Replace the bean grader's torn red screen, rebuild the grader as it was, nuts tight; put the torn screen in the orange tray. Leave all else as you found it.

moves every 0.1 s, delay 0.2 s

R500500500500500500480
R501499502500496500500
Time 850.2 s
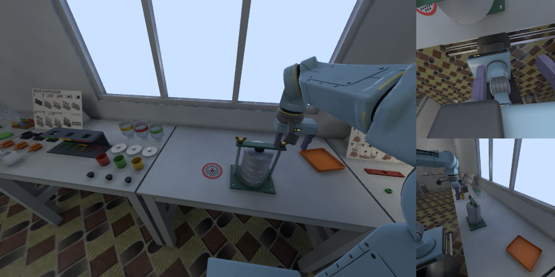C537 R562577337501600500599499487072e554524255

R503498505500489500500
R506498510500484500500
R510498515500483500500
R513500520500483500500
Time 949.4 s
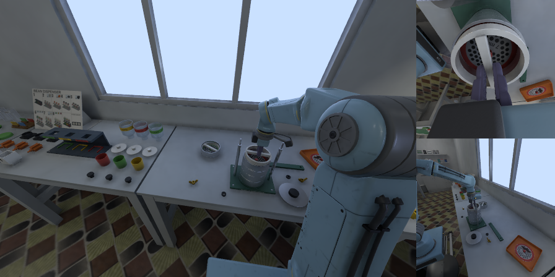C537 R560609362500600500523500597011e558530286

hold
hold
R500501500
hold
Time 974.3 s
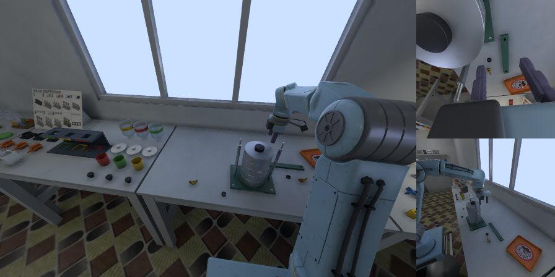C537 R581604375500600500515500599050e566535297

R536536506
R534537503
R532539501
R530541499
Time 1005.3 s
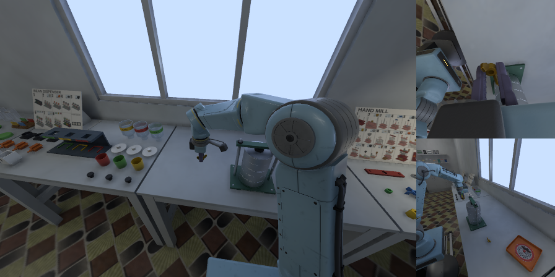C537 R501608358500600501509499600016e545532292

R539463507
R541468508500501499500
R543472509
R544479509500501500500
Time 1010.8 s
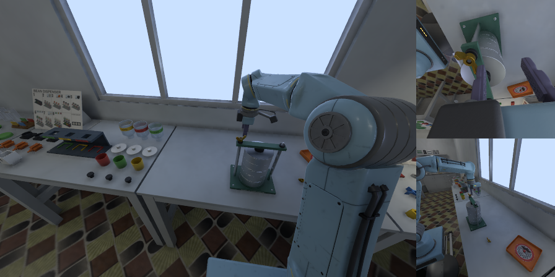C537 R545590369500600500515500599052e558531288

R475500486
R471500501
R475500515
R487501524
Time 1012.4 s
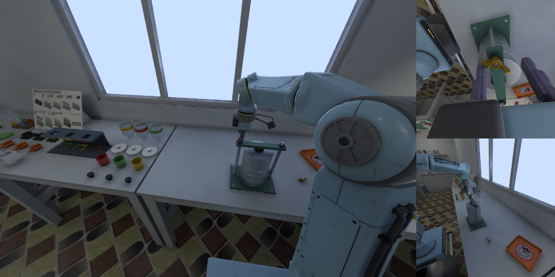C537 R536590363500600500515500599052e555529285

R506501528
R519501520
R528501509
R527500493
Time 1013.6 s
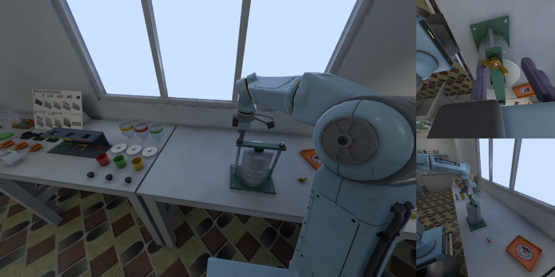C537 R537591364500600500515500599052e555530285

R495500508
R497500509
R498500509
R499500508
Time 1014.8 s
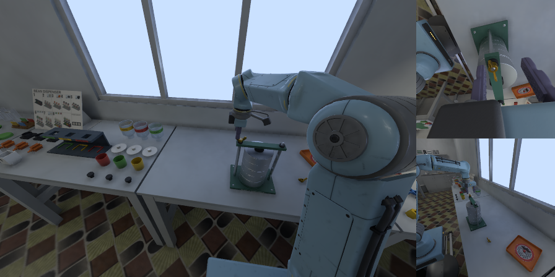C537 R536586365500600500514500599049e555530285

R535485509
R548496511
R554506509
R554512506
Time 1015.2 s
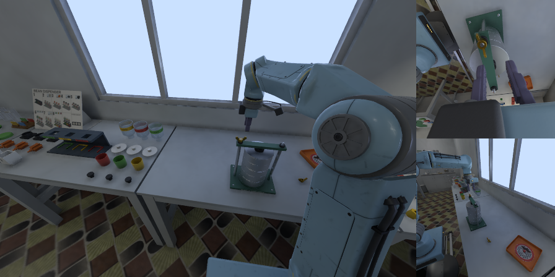C537 R550580368500600500515500599030e559530287

R554517504
R552520501
R551524498
R549526496
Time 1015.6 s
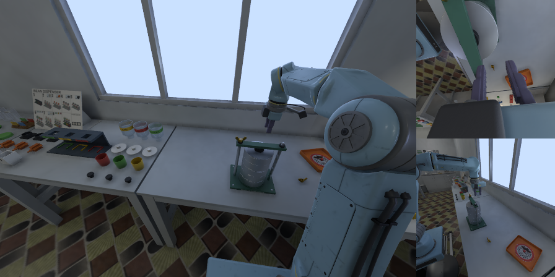C537 R573586369500600500514500599030e565531288

R547528494
R546530492
R543533490
R542536489
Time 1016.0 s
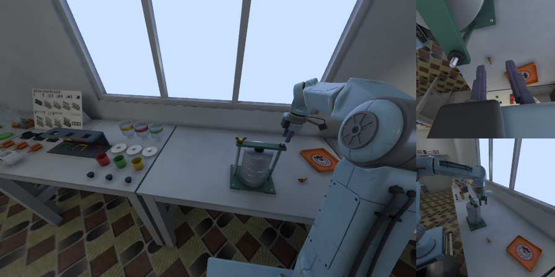C537 R594599367500600500514500599030e573533290

R539538488
R536539487
R533543487
R528546488
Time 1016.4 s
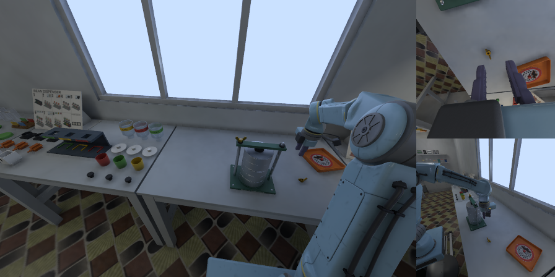C537 R611616361500600500514500599030e581536292

R522548490500501500500
R517549492
R510540495
R504530497
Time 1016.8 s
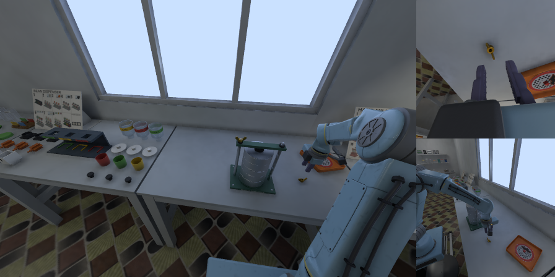C537 R621636357500600500515501599030e589541296

R501516499
hold
hold
hold
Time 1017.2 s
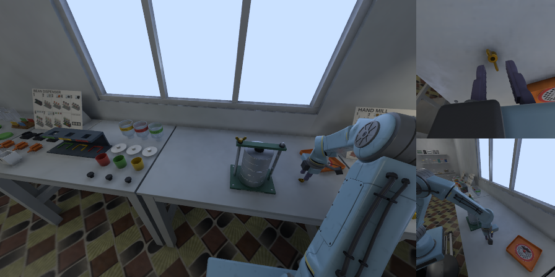C537 R623644356500600500515500599030e592544299

R500509500
R500518501
R501520502
R501515503
R500509503
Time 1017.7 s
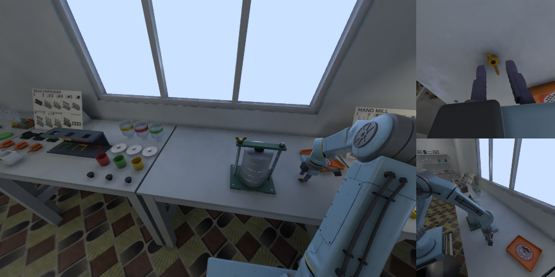C537 R623649356500600500515500599030e594546301

hold
R500500500
hold
R500500500500500500470
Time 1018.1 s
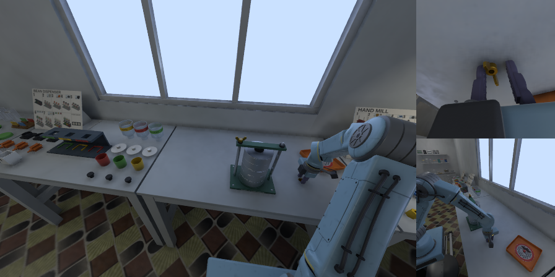C537 R623653357500600500515500599030e595548303

hold
hold
hold
hold
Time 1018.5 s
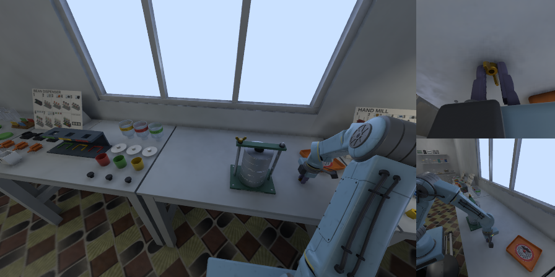C537 R623653357500600500515500599017e595548303

hold
R500499500
R500494500
R500487500
R499473500
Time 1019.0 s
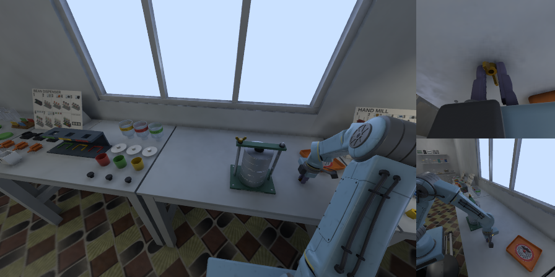C537 R623652357500600500515500599016e594547302

R499461500
R496451500
R494447500500500500500
R490444500
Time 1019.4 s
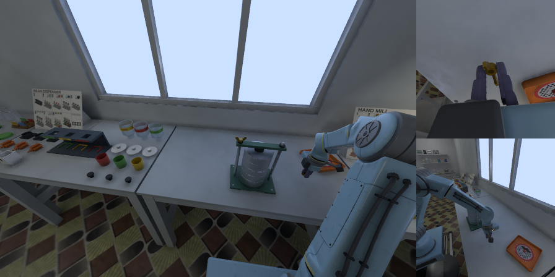C537 R622633357500600500515500599016e590541296

R487447500
R483447501
R479448500
R474452500
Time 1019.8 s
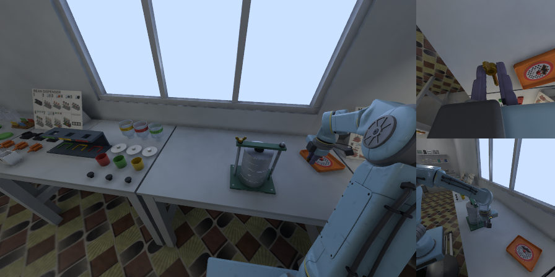C537 R616612357500600500515500599016e581535288

R469455501500499500500
R463459501
R458465500
R453474500
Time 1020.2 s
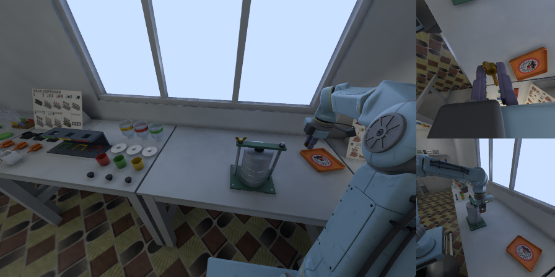C537 R603592358500600500514499599016e573530282

R451484501
R461500501
R474511500
R487513500
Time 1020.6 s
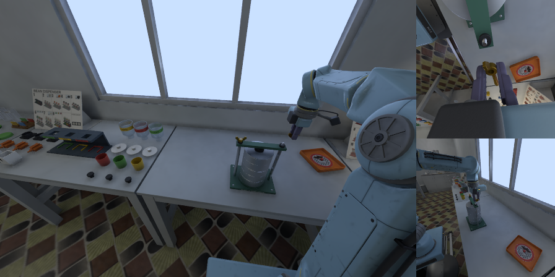C537 R584585358501600500514499599016e566528278

R495509500
hold
hold
hold
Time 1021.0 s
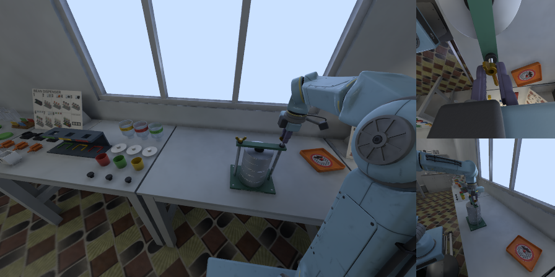C537 R580589358500600500514500599016e565528278

R501501501
R502504501
R502505500
R501505500
R500505500
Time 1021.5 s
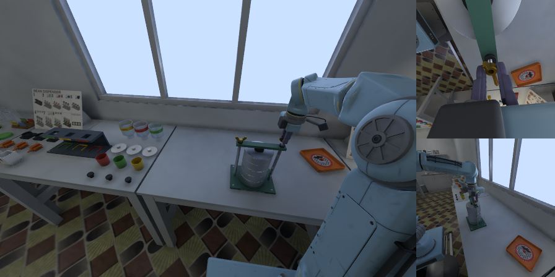C537 R581590358500600500514500599016e565528279

R500506500
R500499500
hold
hold
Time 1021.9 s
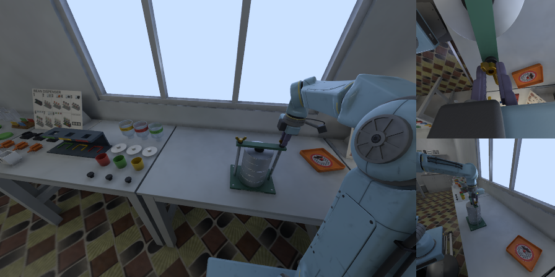C537 R581592358500600500514500599016e565528279

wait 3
R500500501
R499501502
hold
R498501501
R498501500
R498500499
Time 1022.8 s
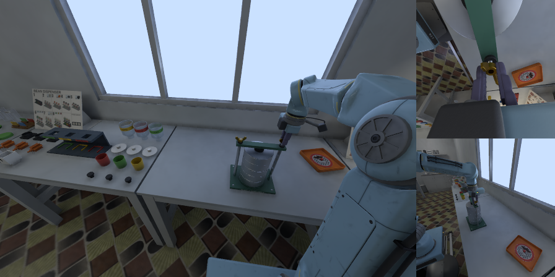C537 R581591358500600500514500599016e565528279

R499500499
R500500499
R501500499
R502500500
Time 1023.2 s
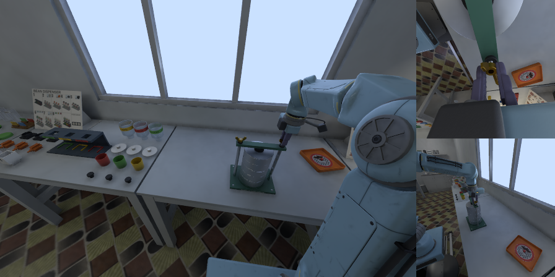C537 R580591358500600500514499599016e565528278

hold
R501500502
R500500502
R499500502
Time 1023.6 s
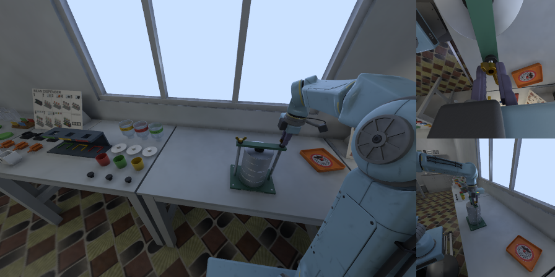C537 R581591358500600500514500599016e565528279

R499501501500500500500
R499501500
hold
hold
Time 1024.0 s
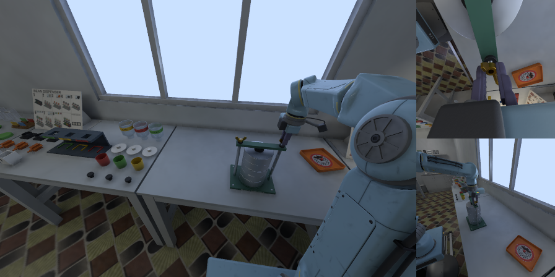C537 R581591358500600500514500599016e565528279

R500501500
R500502500
R500504500
hold
R500500500
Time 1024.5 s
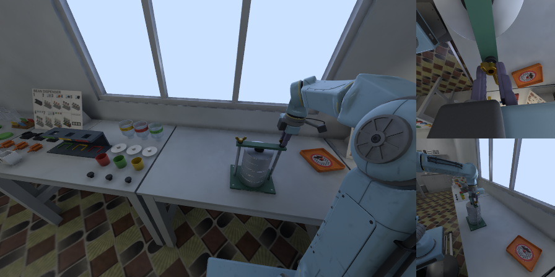C537 R581592358500600500514500599016e565528279

hold
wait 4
R500500500500500500536
hold
hold
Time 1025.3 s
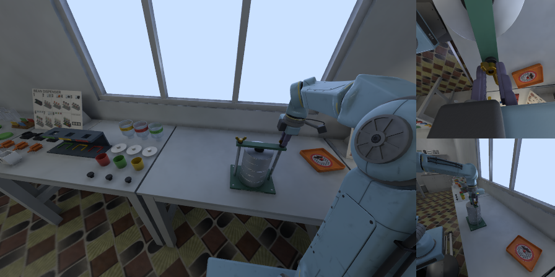C537 R581592358500600500514500599019e565528279

R500500501
hold
hold
hold
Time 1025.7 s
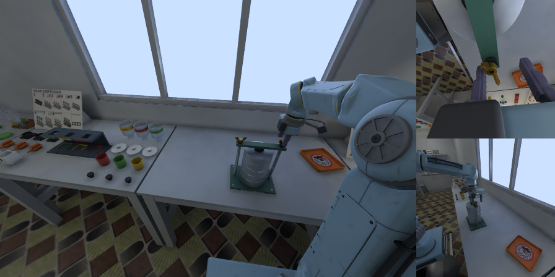C537 R581592358500600500514500599052e565528279

R499496499
R498491497
R491491500
R482496506
R484499516
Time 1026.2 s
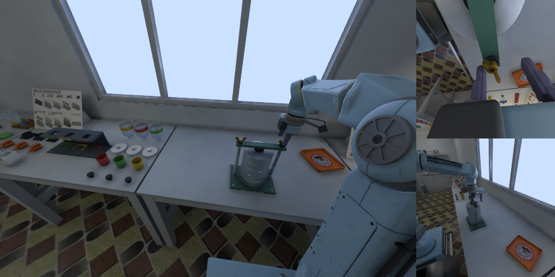C537 R580590357500600500515500599052e564528278

R496500525
R512501525
R523501517
R528500501
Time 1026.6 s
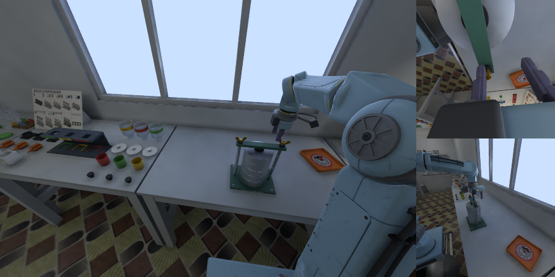C537 R576589365500600500514500599052e566530286

R526500487
R515500477
R501500472
R487500477
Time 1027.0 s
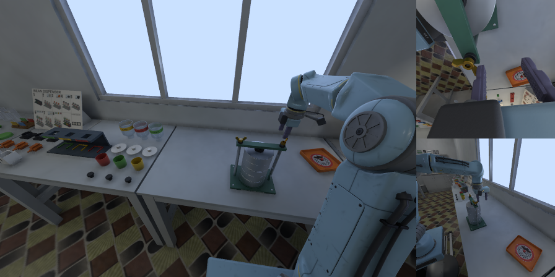C537 R586590364500600500514500599052e568530283

R476500485
R472500500
R474500514
R486501524
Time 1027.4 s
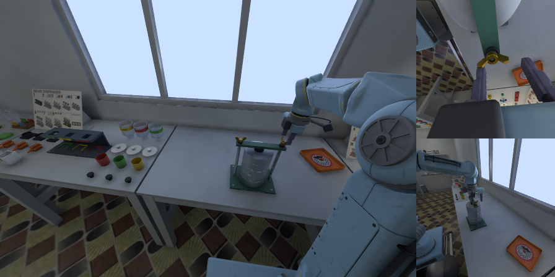C537 R580590356500600500514499599052e564527277

R501501528
R515500523
R525500513
R528500497
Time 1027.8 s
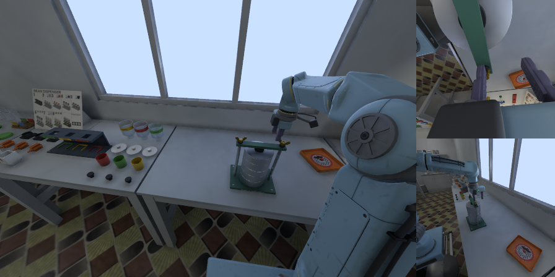C537 R576590366500600500514500599052e567531286

R523501484
R511500475
R497500472
R483500479
